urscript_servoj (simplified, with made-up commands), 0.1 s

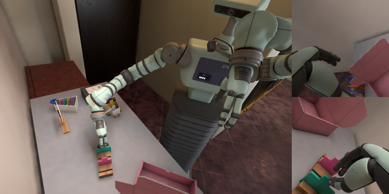R joints 7 50 5 88 99 -71 -23, 460 -429 104, 13 9 -99, 82 55 16, 13, tips 13 27 104, 18 52 105, 3 52 105. L joints 125 31 -84 82 118 -98 109, 485 -63 473, 0 0 -100, -100 0 0, 81, tips 13 10 103, 18 -89 104, 3 -90 105. Torso joints 338. Base. Camera 799 -204 693, -78 -14 -61, -27 95 13
right: servoj([0.1264, 0.8729, 0.0876, 1.5350, 1.7212, -1.2461, -0.3975])
right: rq_move(215)
right: set_thumb([0.013, 0.027, 0.104])
right: set_index([0.018, 0.052, 0.105])
right: set_middle([0.003, 0.052, 0.105])
left: servoj([2.1739, 0.5450, -1.4619, 1.4368, 2.0630, -1.7107, 1.8967])
left: rq_move(0)
left: set_thumb([0.013, 0.010, 0.103])
left: set_index([0.018, -0.089, 0.104])
left: set_middle([0.003, -0.090, 0.105])
set_torso([0.338])
set_base([0.000, 0.000, 0.0000])

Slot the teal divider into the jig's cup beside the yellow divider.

right: servoj([0.1214, 0.8502, 0.0807, 1.5213, 1.6838, -1.2181, -0.4137])
set_base([0.000, 0.000, 0.0001])
